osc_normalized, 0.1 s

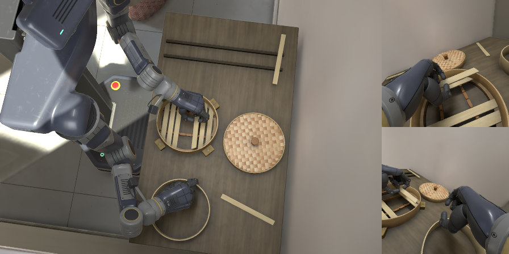R 379 -312 136, 20 48 -86, 87 31 38, 9, tips 17 30 106, 18 64 108, 6 44 74, -10 40 66, -21 39 59. L 386 -94 69, 29 -37 -88, -95 -1 -30, 4, tips 18 -32 107, 18 -60 108, 6 -43 69, -10 -41 61, -22 -40 55. Base. Camera 425 -422 1463, -4 21 -98, 99 14 -1

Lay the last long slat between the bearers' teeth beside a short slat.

[0.000, 0.000, 0.000, 0.000, 0.000, 0.000, 0.81, 0.000, 0.000, 0.000, 0.000, 0.000, 0.000, 0.000, 0.000, 0.000, 0.000, 0.000, 0.000, 0.000, 0.000, 0.000, -0.004, -0.001, -0.041, -0.009, 0.018, 0.005, 0.97, 0.000, 0.000, 0.000, 0.000, 0.000, 0.000, 0.000, 0.000, 0.000, 0.000, 0.000, 0.000, 0.000, 0.000, 0.000, 0.000, 0.000, 0.000]
